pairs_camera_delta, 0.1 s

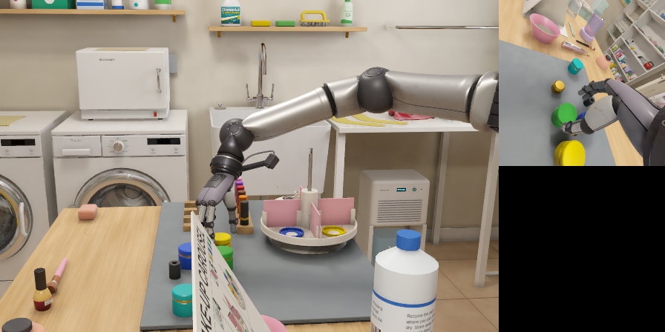R -54 130 1075, 12 98 15, -61 19 -76, 58, tips 13 4 105, 20 75 105, 6 75 105, -8 34 55. Base. Camera 486, 1 -97 -26

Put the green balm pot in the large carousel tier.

position x=+0 y=+7 z=+2 grip=-1 thumb thumb_x=+0 thumb_y=+0 thumb_z=+0 index index_x=+0 index_y=+0 index_z=+0 middle middle_x=+0 middle_y=+0 middle_z=+0 ring ring_x=+0 ring_y=+0 ring_z=+0
